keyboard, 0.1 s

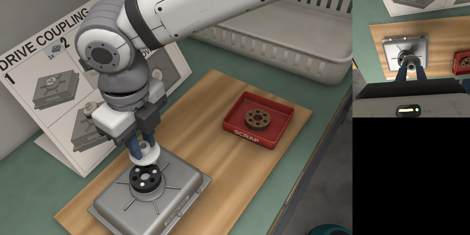R -100 438 335, 0 100 1, 63 -1 78, 23. Camera 1442, -7 74 67, 100 9 0

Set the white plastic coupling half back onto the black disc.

> a1 f5 s6 x23
